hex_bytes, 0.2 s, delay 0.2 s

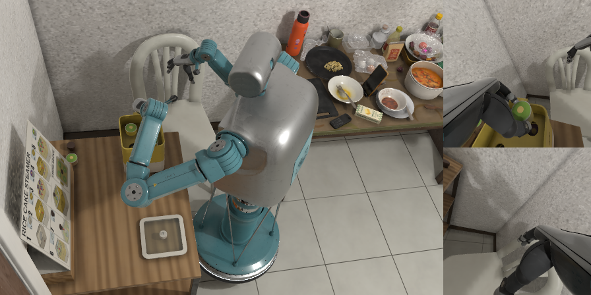R -5 1492 1416, 0 100 0, -88 0 47, 96, tips 15 -12 123, 21 106 124, 4 106 125. L -117 1402 1115, 20 95 24, 80 -2 -59, 24, tips 15 -18 124, 15 -70 125, 7 -44 63. Base. Camera 1624, 9 81 57, 99 -12 0

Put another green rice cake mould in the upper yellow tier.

8008008008008008000008008008008008008008008008007A37FF90D800800800E8C800800800800800800800800800800800800
